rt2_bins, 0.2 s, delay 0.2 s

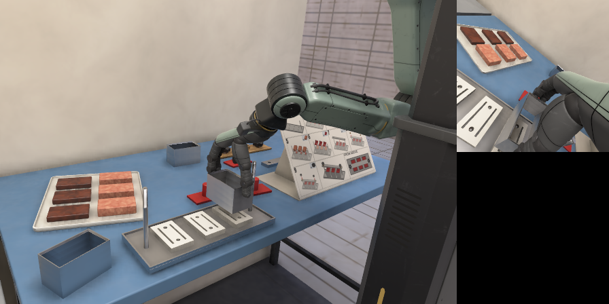R 251 231 109, 3 0 -100, 99 15 3, 98, tips 19 -3 149, 31 113 150, 8 113 150, -13 52 67. Base. Camera -386 638 448, 80 -50 -33, -51 -86 6

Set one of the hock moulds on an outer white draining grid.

0 127 128 125 128 127 127 72 128 128 128 128 128 128 128 128 128 128 128 128 128 128 128
